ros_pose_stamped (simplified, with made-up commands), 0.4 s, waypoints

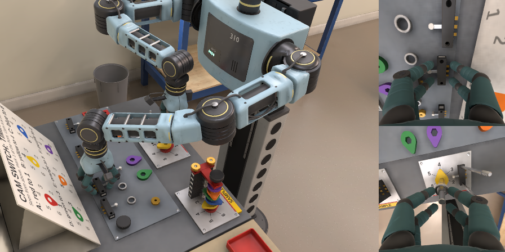R 298 1 113, 0 0 -100, -27 -96 0, 21, tips 18 -19 131, 19 18 131, -19 16 130, -19 -15 130. L 568 25 29, 0 -1 -100, 99 -10 0, 28, tips 18 22 131, 19 -22 131, -19 -23 131, -19 22 131. Camera 853 699 887, -50 -56 -65, -79 60 9
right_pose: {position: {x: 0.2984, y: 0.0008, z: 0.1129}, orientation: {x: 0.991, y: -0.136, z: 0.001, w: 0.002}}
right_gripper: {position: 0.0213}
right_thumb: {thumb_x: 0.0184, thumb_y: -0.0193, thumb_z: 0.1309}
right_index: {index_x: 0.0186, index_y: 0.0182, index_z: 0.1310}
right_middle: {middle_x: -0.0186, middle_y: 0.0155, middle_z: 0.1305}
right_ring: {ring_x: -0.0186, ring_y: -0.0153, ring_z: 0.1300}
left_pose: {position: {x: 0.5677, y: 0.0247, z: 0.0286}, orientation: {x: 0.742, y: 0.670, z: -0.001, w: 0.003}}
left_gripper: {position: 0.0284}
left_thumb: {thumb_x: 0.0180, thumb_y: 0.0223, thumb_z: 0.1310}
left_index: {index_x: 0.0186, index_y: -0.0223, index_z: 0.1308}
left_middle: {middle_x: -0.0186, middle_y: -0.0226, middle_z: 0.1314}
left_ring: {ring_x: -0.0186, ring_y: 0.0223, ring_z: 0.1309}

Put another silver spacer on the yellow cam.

right_pose: {position: {x: 0.2986, y: 0.0000, z: 0.0751}, orientation: {x: 0.991, y: -0.136, z: 0.001, w: 0.002}}
right_gripper: {position: 0.0065}
right_thumb: {thumb_x: 0.0185, thumb_y: -0.0173, thumb_z: 0.1309}
right_index: {index_x: 0.0186, index_y: 0.0142, index_z: 0.1300}
right_middle: {middle_x: -0.0186, middle_y: 0.0145, middle_z: 0.1305}
right_ring: {ring_x: -0.0186, ring_y: -0.0159, ring_z: 0.1301}
left_pose: {position: {x: 0.5678, y: 0.0249, z: 0.0287}, orientation: {x: 0.742, y: 0.670, z: -0.001, w: 0.003}}
left_thumb: {thumb_x: 0.0180, thumb_y: 0.0224, thumb_z: 0.1309}
left_index: {index_x: 0.0186, index_y: -0.0225, index_z: 0.1308}
left_middle: {middle_x: -0.0186, middle_y: -0.0225, middle_z: 0.1315}
left_ring: {ring_x: -0.0186, ring_y: 0.0224, ring_z: 0.1308}
